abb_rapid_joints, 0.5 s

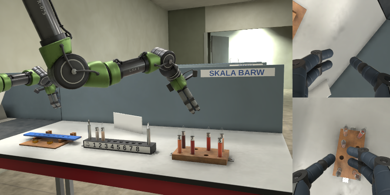R joints 10 13 89 16 -56 116, 661 -349 190, 31 -40 -86, -78 -63 1, 21, tips 0 -19 146, 12 18 146, -12 19 147. L joints 24 -16 111 -39 -34 -124, 465 442 167, 44 25 -87, 47 76 45, 30, tips 0 24 145, 12 -23 147, -12 -23 147. Torso joints 767. Base. Camera -157 -962 363, 67 73 -12, 73 -68 -4
T_ROB_R: MoveAbsJ [10.4,12.7,88.9,16.0,-55.7,115.9], vmax, fine, tool0;
T_ROB_R: g_MoveTo 20.6;
T_ROB_R: Set_thumb [0.0,-19.3,145.5];
T_ROB_R: Set_index [11.5,18.3,146.4];
T_ROB_R: Set_middle [-11.5,18.5,146.8];
T_ROB_L: MoveAbsJ [24.1,-16.1,110.7,-38.9,-34.4,-124.3], vmax, fine, tool0;
T_ROB_L: g_MoveTo 29.9;
T_ROB_L: Set_thumb [0.0,24.1,145.5];
T_ROB_L: Set_index [11.5,-22.8,146.6];
T_ROB_L: Set_middle [-11.5,-23.1,146.6];
Set_torso [767.1];
Set_base [0.0,0.0,0.0];

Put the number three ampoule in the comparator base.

T_ROB_R: MoveAbsJ [18.0,24.2,60.1,27.0,-40.6,99.5], vmax, fine, tool0;
T_ROB_R: g_MoveTo 20.8;
T_ROB_R: Set_index [11.5,18.0,146.4];
T_ROB_R: Set_middle [-11.5,18.3,146.7];
T_ROB_L: g_MoveTo 30.5;
T_ROB_L: Set_thumb [0.0,24.4,145.5];
T_ROB_L: Set_index [11.5,-23.1,146.7];
T_ROB_L: Set_middle [-11.5,-23.5,146.7];
